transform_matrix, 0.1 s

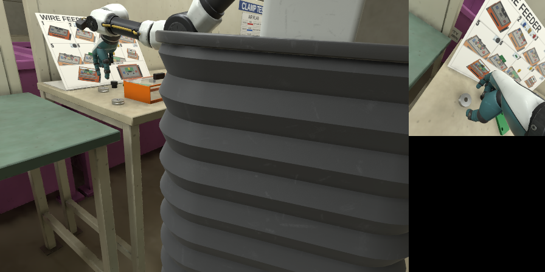R 633 -410 918, -1 0 -100, 87 -50 -1, 38, tips 15 10 124, 15 83 125, 7 44 74, -10 40 66, -21 39 60. Base. Camera -6 410 1089, 25 -89 -38, -96 -29 6
matrix: 0.498 0.867 -0.006 0.633 0.867 -0.498 0.001 -0.410 -0.002 -0.005 -1.000 0.918; gripper: 0.038; thumb: 0.015 0.010 0.124; index: 0.015 0.083 0.125; middle: 0.007 0.044 0.074; ring: -0.010 0.040 0.066; little: -0.021 0.039 0.060
base: 0.000 0.000 0.000

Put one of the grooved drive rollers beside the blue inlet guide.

matrix: 0.508 0.861 0.002 0.634 0.861 -0.508 0.001 -0.410 0.002 0.001 -1.000 0.917; gripper: 0.039; index: 0.015 0.084 0.125
